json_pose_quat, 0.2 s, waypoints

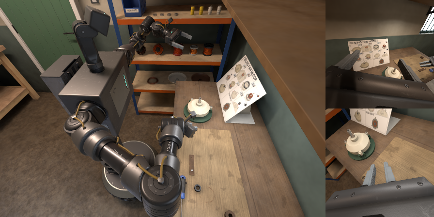R 504 -72 959, 50 55 -67, 74 -67 0, 24. L 454 394 1207, 89 -40 -22, -43 -89 -13, 110. Base. Camera 421 -573 1628, -10 68 -73, 99 10 -4
{"right": {"position": [0.504, -0.072, 0.959], "rotation": [0.163, -0.836, -0.370, -0.372], "gripper": 0.024}, "left": {"position": [0.454, 0.394, 1.207], "rotation": [0.091, 0.750, -0.213, 0.620], "gripper": 0.110}, "base": [0.000, 0.000, 0.000]}

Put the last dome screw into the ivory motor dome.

{"right": {"position": [0.502, -0.135, 0.941], "rotation": [0.148, -0.851, -0.337, -0.374]}, "left": {"rotation": [0.091, 0.750, -0.213, 0.619]}}
